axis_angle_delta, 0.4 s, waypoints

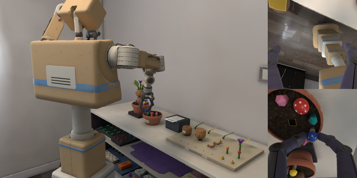R 510 -126 99, 13 16 -98, -80 60 -1, 19, tips 0 -18 145, 0 17 146. L 404 245 505, 0 0 -100, 0 -100 0, 126, tips 0 75 146, 0 -74 147. Base. Camera -841 -809 565, 85 49 -20, 50 -87 -1

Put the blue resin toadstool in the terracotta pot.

right position: 0.0 0.0 -0.8; rotation: 0.85 0.49 0.20 0.7; gripper: 0.4; thumb: 0.0 1.1 -0.5; index: 0.0 -1.7 -0.7
left position: -0.1 0.1 0.0; rotation: 0.01 -0.97 0.25 0.1
base: 0.0 0.0 0.0
